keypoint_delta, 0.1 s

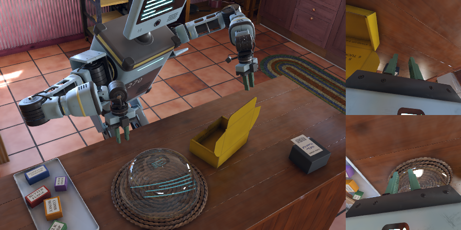R -158 976 1051, 6 99 -16, 83 3 56, 26. L 398 912 1367, 26 94 -23, 68 -1 73, 30. Base. Camera 1104, 3 63 78, 100 -5 0

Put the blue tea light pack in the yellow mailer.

R454499481461497478528503521 L500500500500500500500500500 B500500500
